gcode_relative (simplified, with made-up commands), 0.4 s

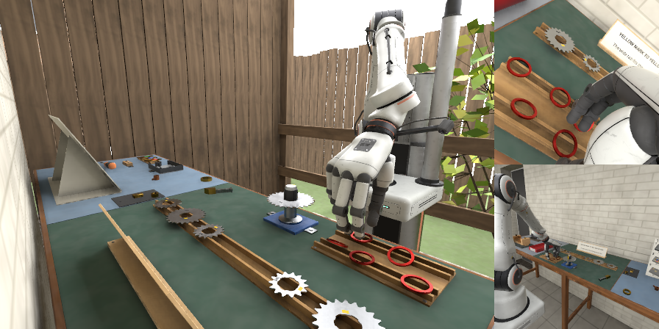R 532 227 47, 1 0 -100, 100 0 1, 52, tips 21 30 176, 34 103 178, 9 103 178, -14 57 94, -30 56 84. Base. Camera 1059 499 302, -60 -77 -22, -78 62 -2

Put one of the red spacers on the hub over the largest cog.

G91 G1 X1.8 Y0.7 Z-4.0 A0.0 B0.0 C0.0 S45.3
M100 (thumb) -0.2 3.7 -0.3
M100 (index) -0.5 -1.7 0.0
M100 (middle) 0.0 -1.7 -0.1
M100 (ring) 0.0 0.0 -1.6
M100 (little) -0.2 0.0 -1.5
